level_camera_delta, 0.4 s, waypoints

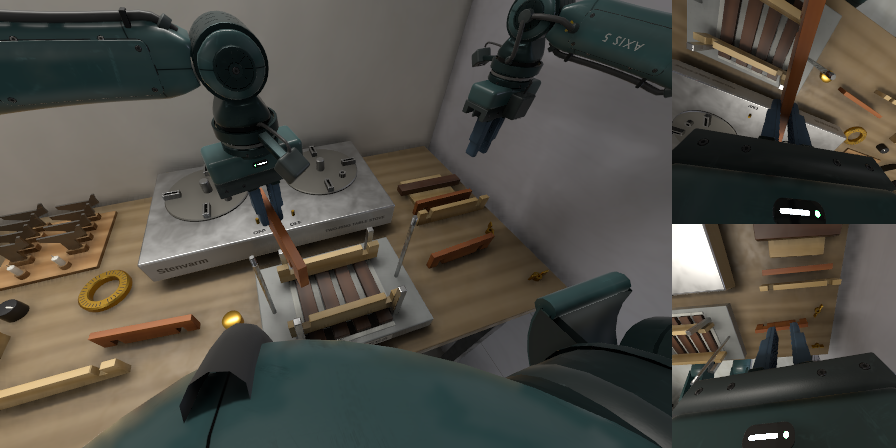R 279 279 454, 0 100 0, 90 0 44, 18. L -100 284 277, 0 100 1, -87 0 -49, 11. Base. Head -18 48. Camera 1317, 0 74 67, 100 0 0

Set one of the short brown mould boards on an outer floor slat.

R500500500 L524561481499523499489
